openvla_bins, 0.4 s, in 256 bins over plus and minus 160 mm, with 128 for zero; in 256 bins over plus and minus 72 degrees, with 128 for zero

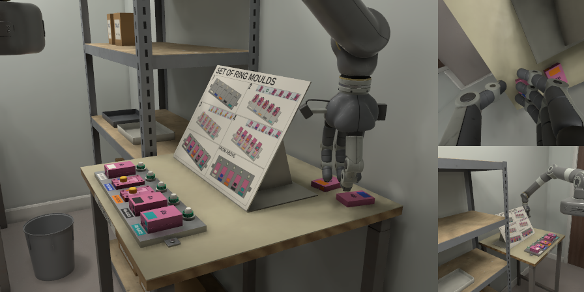R 259 61 838, 0 95 32, 6 -32 95, 18, tips 0 -21 176, 30 20 178, 0 20 178, -30 20 178. Base. Camera 376, 0 -96 -28

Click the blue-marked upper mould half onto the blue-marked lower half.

157 130 161 128 102 120 95 128 122 128 128 136 128 128 136 128 128 136 128 128 128 128
